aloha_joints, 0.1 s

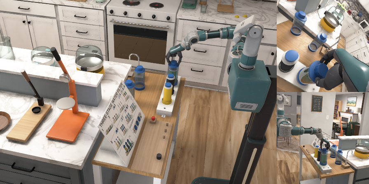R joints 78 106 -82 119 76 -51 23, 408 -443 1082, -1 -1 -100, 100 -8 -1, 46, tips 16 16 124, 24 77 126, 6 77 126, -10 40 65, -22 40 57. Torso joints 790. Base. Camera 416 1377 2185, 10 -79 -60, -99 -14 2
[1.357, 1.843, -1.435, 2.077, 1.332, -0.887, 0.408, 0.48, 0.016, 0.016, 0.124, 0.024, 0.077, 0.126, 0.006, 0.077, 0.126, -0.010, 0.040, 0.065, -0.022, 0.040, 0.057, 0.790, 0.000, 0.000, 0.000]

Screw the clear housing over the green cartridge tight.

[1.362, 1.835, -1.443, 1.948, 1.718, -0.845, -0.221, 0.48, 0.016, 0.016, 0.124, 0.024, 0.077, 0.126, 0.006, 0.078, 0.126, -0.010, 0.041, 0.066, -0.022, 0.040, 0.058, 0.790, 0.000, 0.000, 0.000]
